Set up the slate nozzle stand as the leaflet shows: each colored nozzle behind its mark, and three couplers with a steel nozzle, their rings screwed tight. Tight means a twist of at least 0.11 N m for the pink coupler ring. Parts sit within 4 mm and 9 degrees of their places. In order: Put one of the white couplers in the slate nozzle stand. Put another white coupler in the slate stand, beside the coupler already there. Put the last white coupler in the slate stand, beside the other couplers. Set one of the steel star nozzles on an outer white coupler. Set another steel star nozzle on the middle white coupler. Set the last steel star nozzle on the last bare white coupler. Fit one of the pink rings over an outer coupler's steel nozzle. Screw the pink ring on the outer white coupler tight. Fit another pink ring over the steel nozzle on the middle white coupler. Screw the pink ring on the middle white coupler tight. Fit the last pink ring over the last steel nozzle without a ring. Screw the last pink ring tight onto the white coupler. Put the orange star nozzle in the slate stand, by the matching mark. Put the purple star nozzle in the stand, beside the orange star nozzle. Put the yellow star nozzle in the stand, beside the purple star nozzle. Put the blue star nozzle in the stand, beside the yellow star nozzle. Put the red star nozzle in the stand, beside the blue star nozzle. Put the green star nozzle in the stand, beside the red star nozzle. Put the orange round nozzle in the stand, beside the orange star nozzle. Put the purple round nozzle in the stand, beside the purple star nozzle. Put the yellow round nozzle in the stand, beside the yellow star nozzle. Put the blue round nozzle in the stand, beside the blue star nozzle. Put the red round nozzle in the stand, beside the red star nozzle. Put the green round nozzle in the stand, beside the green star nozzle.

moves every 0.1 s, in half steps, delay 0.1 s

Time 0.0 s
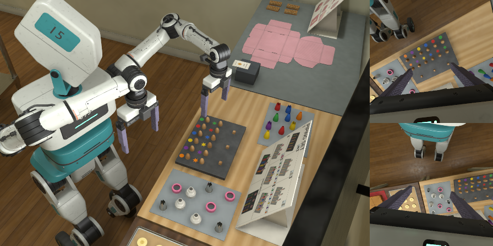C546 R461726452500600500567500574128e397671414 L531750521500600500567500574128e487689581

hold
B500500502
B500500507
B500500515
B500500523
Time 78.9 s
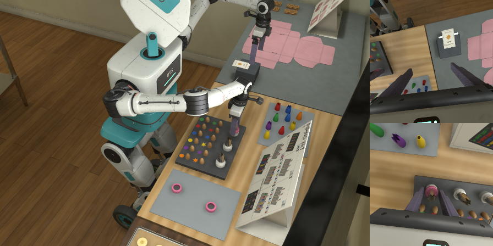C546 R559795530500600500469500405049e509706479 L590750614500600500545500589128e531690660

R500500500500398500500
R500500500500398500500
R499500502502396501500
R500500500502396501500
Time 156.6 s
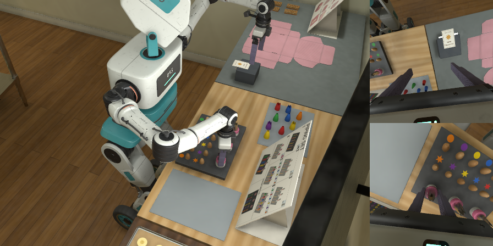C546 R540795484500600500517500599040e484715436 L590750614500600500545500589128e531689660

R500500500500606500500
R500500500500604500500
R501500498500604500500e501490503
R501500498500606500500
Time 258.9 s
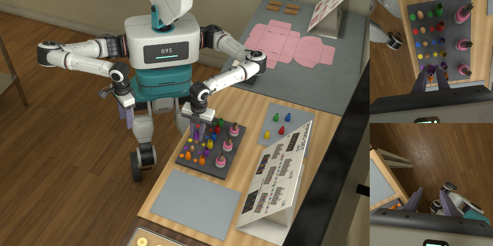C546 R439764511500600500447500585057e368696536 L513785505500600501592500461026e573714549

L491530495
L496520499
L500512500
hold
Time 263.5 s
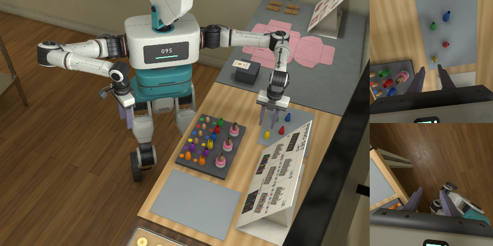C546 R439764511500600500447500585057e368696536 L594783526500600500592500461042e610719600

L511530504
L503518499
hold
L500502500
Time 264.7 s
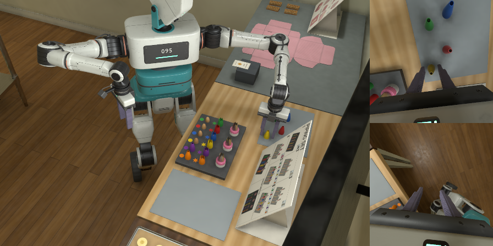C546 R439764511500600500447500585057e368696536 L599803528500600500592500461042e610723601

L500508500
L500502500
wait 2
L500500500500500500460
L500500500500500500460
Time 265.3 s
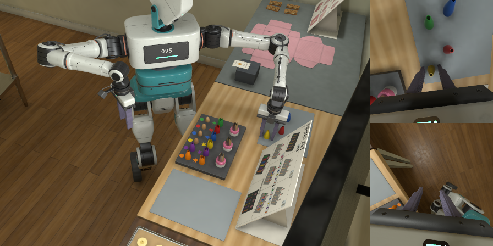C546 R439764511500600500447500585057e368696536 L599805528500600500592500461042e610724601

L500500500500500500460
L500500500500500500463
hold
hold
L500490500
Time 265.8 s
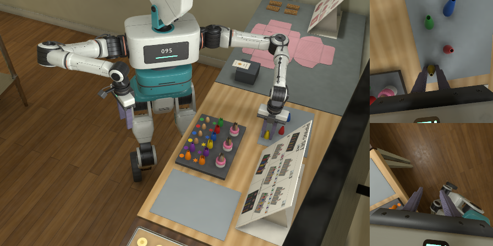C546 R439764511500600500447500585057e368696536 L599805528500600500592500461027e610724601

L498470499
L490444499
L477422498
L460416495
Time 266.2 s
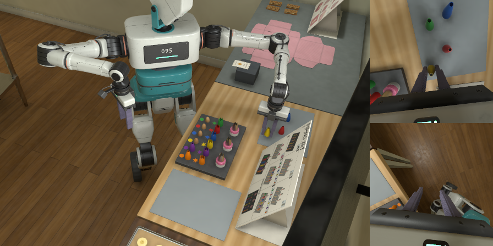C546 R439764511500600500447500585057e368696536 L598798528500600500592500461027e610722601

L439424492
L419442489
L407464487e487476457
L401480485
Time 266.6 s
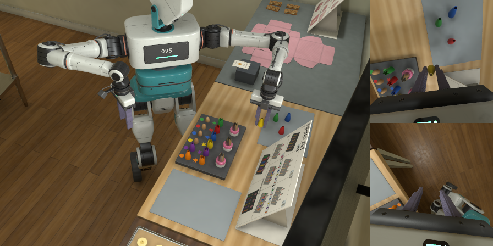C546 R439764511500600500447500585057e368696536 L585781526500600500592500461027e609718597

L398492484
L397500486
L397500486
L397500486
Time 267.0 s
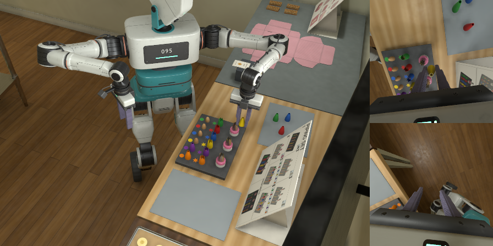C546 R439764511500600500447500585057e368696536 L562779523501600500592500461027e604715584

L397500486e458488433
L395502485e451486432
L396504483e445490432
L401512485e442498435
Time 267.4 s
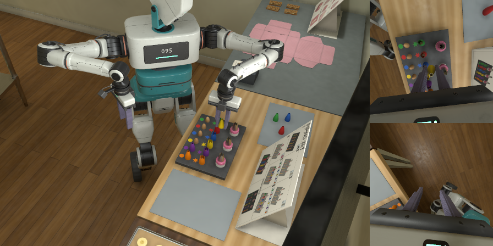C546 R439764511500600500447500585057e368696536 L539779519500600500592500461027e594712569

L408522485e442504442
L425534489
L449542493
L470540496
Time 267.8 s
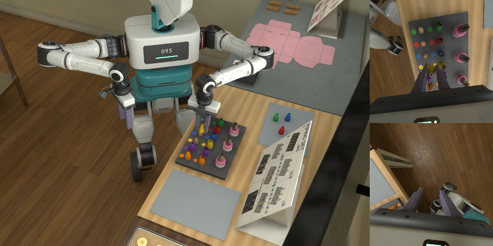C546 R438764511500600500447500585057e368696536 L519784516500600501592500461027e582713556

L486532497
L496524499
L498514499
L500508500
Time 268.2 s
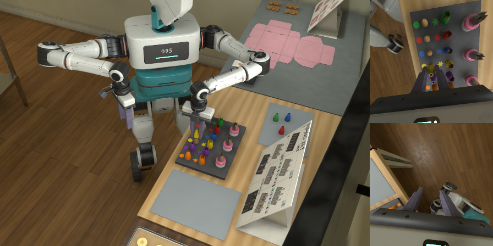C546 R439764511500600500447500585057e368696536 L515791516500600500592500461027e579717553

hold
hold
hold
L500516500
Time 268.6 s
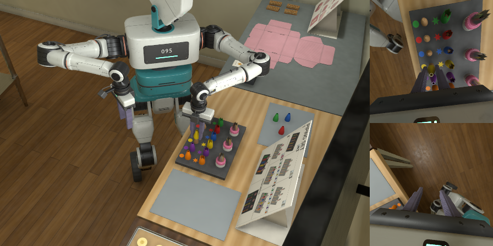C546 R439764511500600500447500585057e368696536 L515792516500600500592500461027e579717553

L500530500
L500532500
L500526500498500499500
L500520500
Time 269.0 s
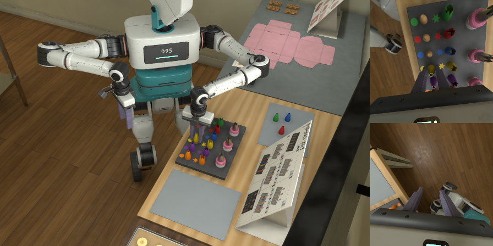C546 R439764511500600500447500585057e368696536 L515798516500600500592500461027e579720553

L500516500
hold
hold
hold
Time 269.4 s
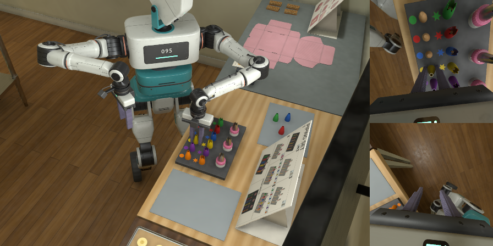C546 R439764511500600500447500585057e368696536 L514801516500600500592500460027e579722553

L500502500500500500515
hold
hold
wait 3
L499490502
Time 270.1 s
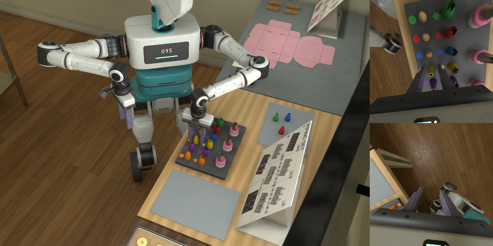C546 R439764511500600500447500585057e368696536 L515801516500600500592500461041e579722553

L499470502
L508442503e504466506
L517418506e516454516
L540420514e530460529
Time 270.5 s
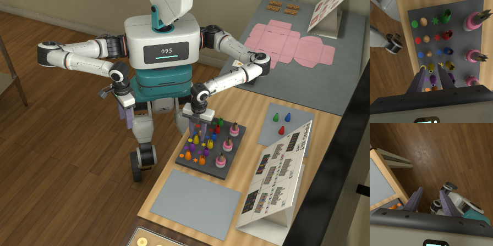C546 R439764511500600500447500585057e368696536 L515794516500600499592500460042e580718554

L569440526e551474549
L590464533e563490564
L598486536e564500573
L600498535
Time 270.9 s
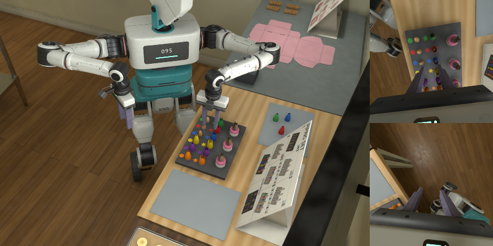C546 R439764511500600500447500585057e368696536 L532780522500600499592500460042e591712564

L600500535
L600500536
L600500536
L600500536
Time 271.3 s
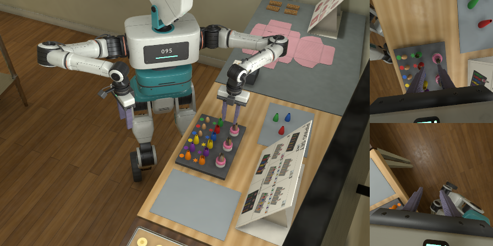C546 R439764511500600500447500585057e368696536 L554780530499600499592500460042e604715584

L600502535
L602502535e519510581
L602500535e513506579
L600498536
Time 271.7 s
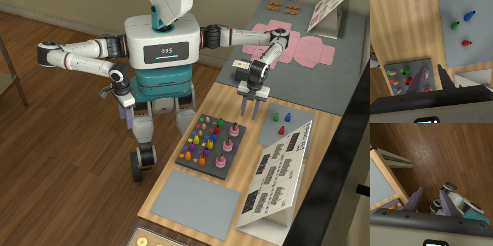C546 R439764511500600500447500585057e368696536 L577780538499600499592500460042e610718603

L600500536
L600500535
L600500535
L600502535
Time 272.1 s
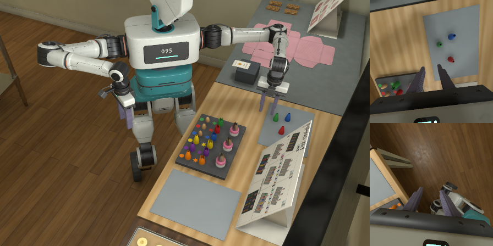C546 R439764511500600500447500585057e368696536 L599780546499600499592500460042e611721619

L600504535
L596512533
L590526533
L572536525
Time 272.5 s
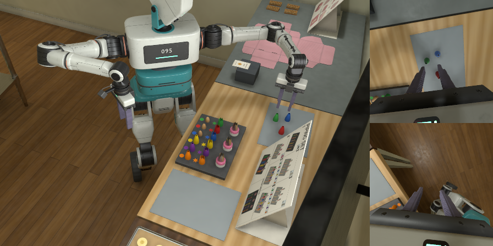C546 R439764511500600500447500585057e368696536 L621782554499600499592500460042e611723627

L545542516
L523538508
L508526503
L503512499
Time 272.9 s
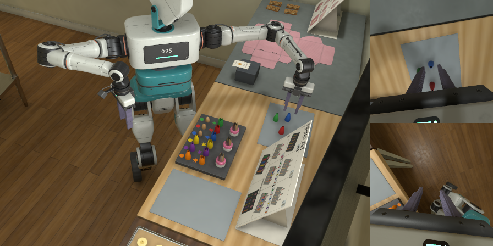C546 R439764511500600500447500585057e368696536 L630790557500600500592500460042e610724630

hold
hold
L498500499
hold
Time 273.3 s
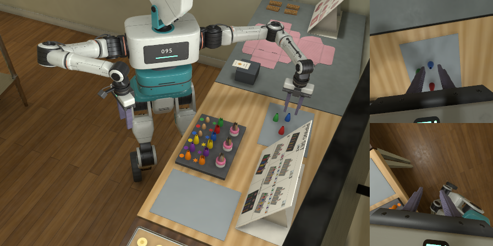C546 R439764511500600500447500585057e368696536 L630791557500600500592500460042e610724630

L500508500
L500520500
L498534499
L498546499
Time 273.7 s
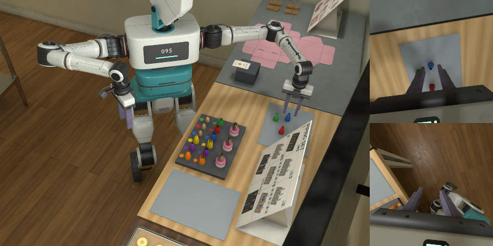C546 R439764511500600500447500585057e368696536 L630794557500600500592500461042e610724630

L497548501
L499538502
L500524500
L500514500
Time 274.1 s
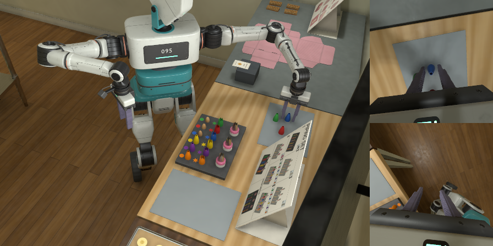C546 R439764511500600500447500585057e368696536 L630803557500600500592500460042e610724629

L500508500
hold
L500502500
hold
hold
L500502500500500500460
L500502500500500500460
L500502500500500500460
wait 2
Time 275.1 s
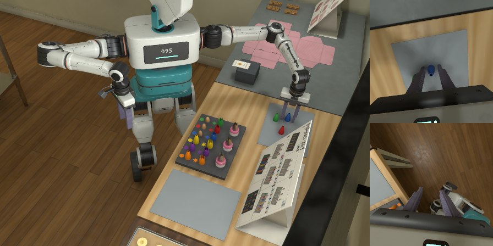C546 R439764511500600500447500585057e368696536 L630805557500600500592500460041e610724629

hold
hold
hold
L502502501500500500470
hold
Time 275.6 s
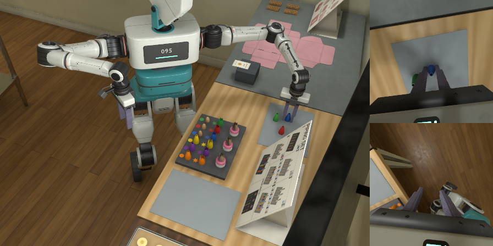C546 R438764511500600500447500585057e368696536 L630805557500600500592500460027e610724629

L500490500
L498470499
L491442497
L477418494
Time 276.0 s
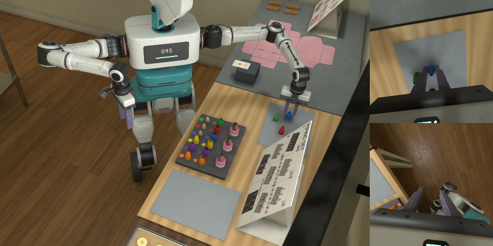C546 R439764511500600500447500585057e368696536 L629800557500600500592500461026e610724629

L457412489
L434422483
L415444477
L404466473
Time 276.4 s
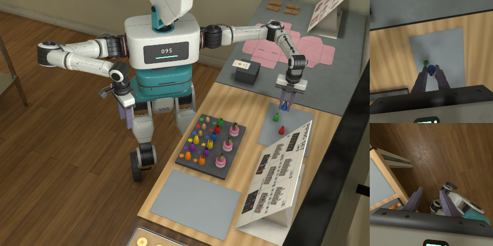C546 R439764511500600500447500585057e368696536 L618782554501600499592499461026e610723629

L400482472
L395494472e504488459
Re499494502 L393500472e502484452
L396502470e501486443
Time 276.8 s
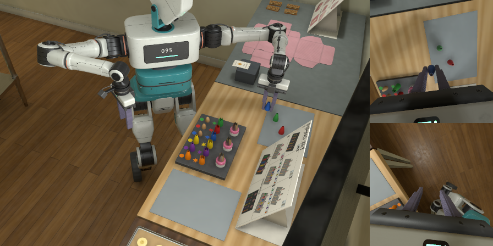C546 R439764511500600500447500585057e368696536 L595778548501600500592499461026e611721622

L396500470e498486438
L395500472
L395500472
L396500470
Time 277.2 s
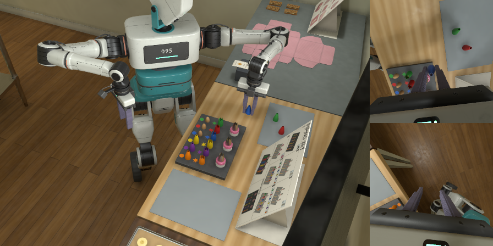C546 R439764511500600500447500585057e368696536 L575779542501600500592499461026e611718607

L396500470
L395500472e466480408
L395502472e458480407
L396502470e451484409
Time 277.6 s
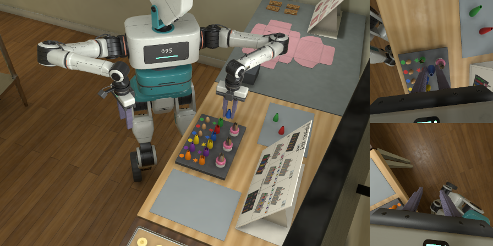C546 R439764511500600500447500585057e368696536 L548779535501600500592499460026e605714587

L398508471e445488413
L404520473
L419532478
L442542484
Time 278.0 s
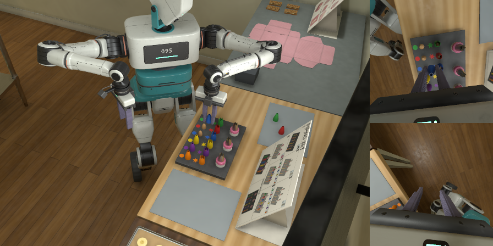C546 R439764511500600500447500585057e368696536 L526782529501600500592500460026e593712567

L468542489
L485536495
L494526498
L498516499
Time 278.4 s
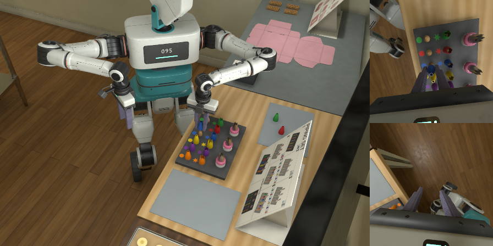C546 R439764511500600500447500585057e368696536 L520790527500600500592500461026e587716560

L500508500
hold
hold
hold
L500516500
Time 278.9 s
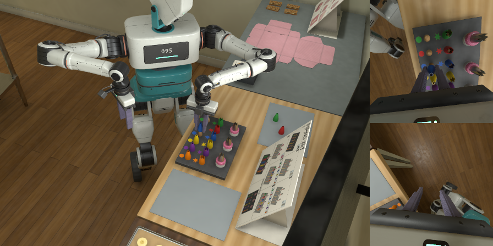C546 R439764511500600500447500585057e368696536 L519792527500600500592500460026e587717559

L502532501
L502534501
L500526500
L500520500
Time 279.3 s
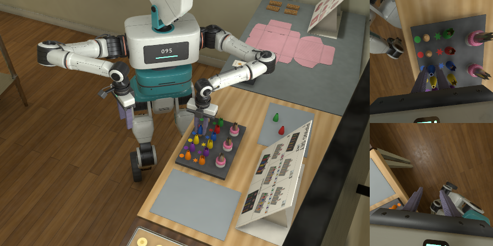C546 R439764511500600500447500585057e368696536 L520796527500600500592500460026e587720559

L500516500
hold
L500502500
hold
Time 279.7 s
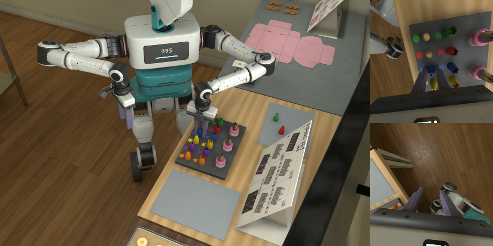C546 R439764511500600500447500585057e368696536 L519801527500600500592500460026e586721559

hold
L500500500500500500516
hold
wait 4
L500490500
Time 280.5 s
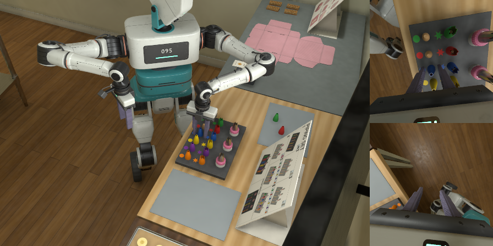C546 R439764511500600500447500585057e368696536 L519801527500600500592500460042e586722559

L500470500e501478503
L508442501
L520418503
L543420504
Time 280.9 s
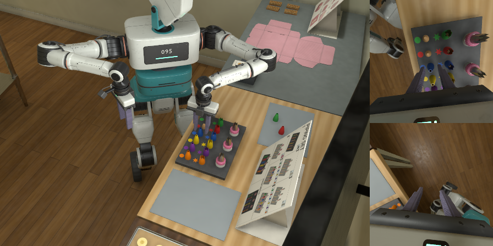C546 R439764511500600500447500585057e368696536 L520794527500600500592500460042e587717560

L574442506
L595466507
L603486508e549498572
L607498509
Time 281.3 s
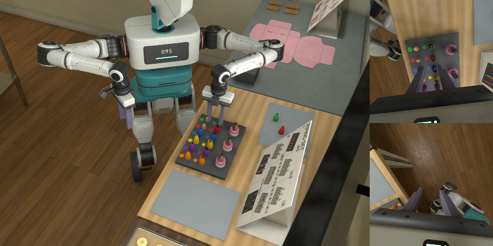C546 R439764511500600500447500585057e368696536 L538780528499600499592500460042e597713572

L607500507
L607500507
L607500507
L605500509
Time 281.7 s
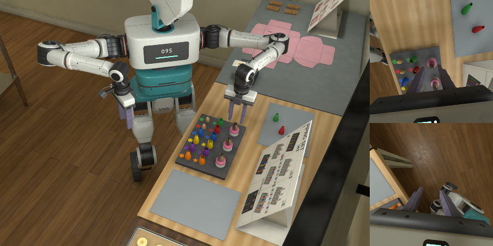C546 R439764511500600500447500585057e368696536 L559780530499600500592501460042e606715589

L605500509
L607500507e510502546
L607500507
L606502507
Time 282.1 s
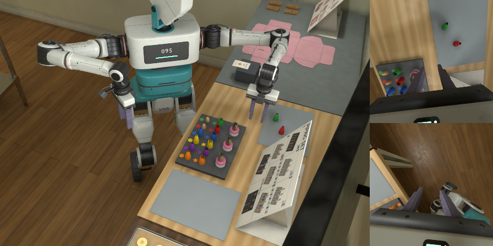C546 R439764511500600500447500585057e368696536 L586780532499600500592501460042e610718602

L606504507
L603512508
L597526508501498498500
L578536506
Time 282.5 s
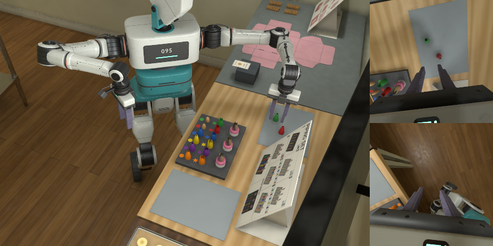C546 R439764511500600500447500585057e368696536 L609782534499600500592501461042e611719609

L550542502
L525538500
L508526501
L500514500
